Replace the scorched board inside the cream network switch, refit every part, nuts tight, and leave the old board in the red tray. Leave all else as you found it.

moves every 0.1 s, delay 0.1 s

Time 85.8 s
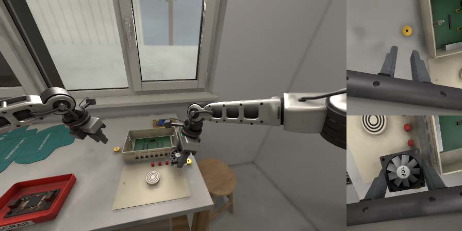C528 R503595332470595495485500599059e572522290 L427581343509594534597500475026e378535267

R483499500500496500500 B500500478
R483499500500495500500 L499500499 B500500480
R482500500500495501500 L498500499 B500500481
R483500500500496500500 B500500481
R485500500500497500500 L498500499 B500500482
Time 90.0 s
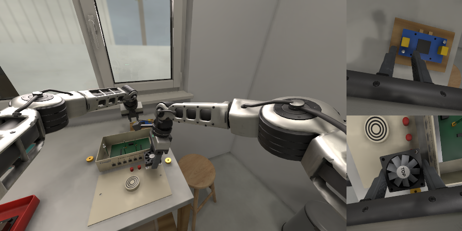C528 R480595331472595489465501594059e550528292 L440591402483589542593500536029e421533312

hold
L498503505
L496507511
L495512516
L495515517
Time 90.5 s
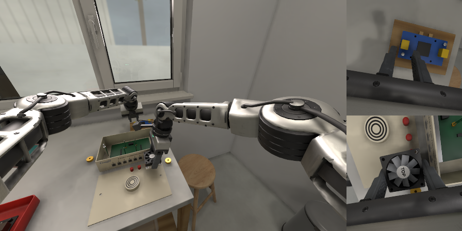C528 R480595331472595489465501594059e550528292 L438593405483589542593500536029e426535314

L497516511
L499516504
L499511500
L499505500
hold
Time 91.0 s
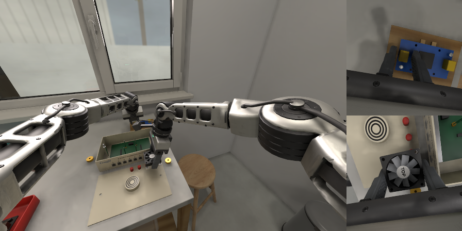C528 R480595331472595489465501594059e550528292 L437600408484589542593500536029e431540315

hold
L500500500500500500471
hold
hold
hold
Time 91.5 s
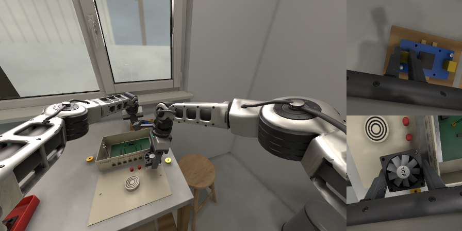C528 R480595331472595489465501594059e550528292 L437600408483589542593500536015e431540315

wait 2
L501491500
L501480499
L500465496
L499457490
L499464478
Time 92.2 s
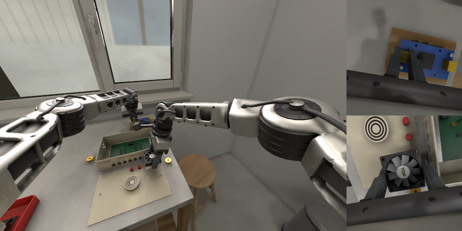C528 R480595331472595489465501594059e550528292 L437590407483589542593500536015e426533314

L499478466
L499490456e456484478
L499496450e457488474
L499500446e459494472
L499501444499501500500e463498472
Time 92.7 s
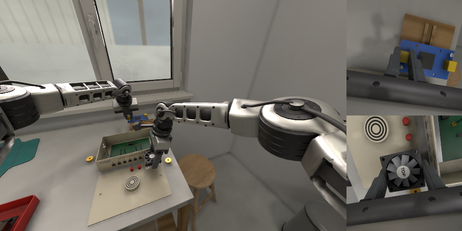C528 R480595331472595489465501594059e550528292 L437581386483589543593500536015e404525302

L499500444
L499501444
L499502450
L499503458
L500508471
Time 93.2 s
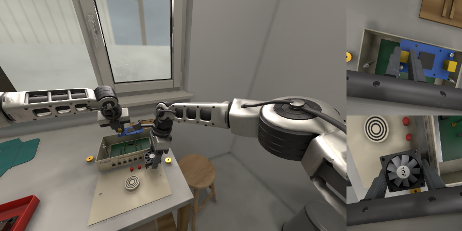C528 R480595331472595489465501594059e550528292 L437581358484589543594500535015e390528288

L500515485
L500516495
L500510499
hold
hold
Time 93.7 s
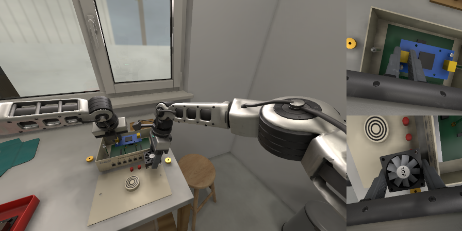C528 R480595331472595489465501594059e550528292 L437587352484589542594500535015e388529286

L500501500
L500505500500501499500
L500509500
L500509500
L501508501
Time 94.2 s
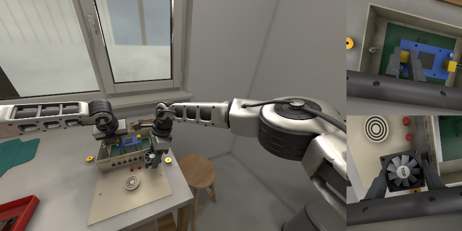C528 R480595331472595489465501594059e550528292 L437590352485589542594500535015e388530286

L501507500
L500506500
L500503500
L500501500
hold
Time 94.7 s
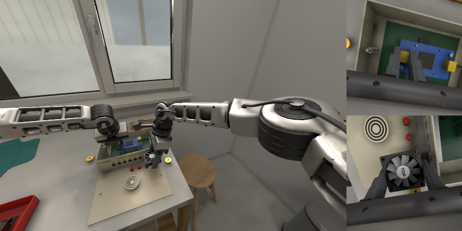C528 R480595331472595489465501594059e550528292 L437593353485589542594500535015e388531287

hold
L500504500
L500509500
L500514500
L500516500
L500515500e501501502
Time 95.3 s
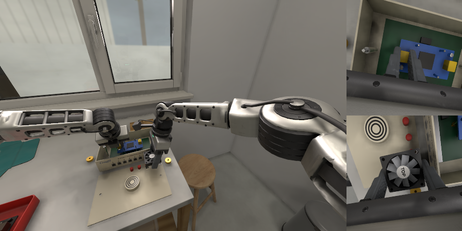C528 R480595331472595489465501594059e550528292 L437598353485589542594500535015e389532288

L500513499e503500503
L500508500501500500500
L500504500
L500501500
hold
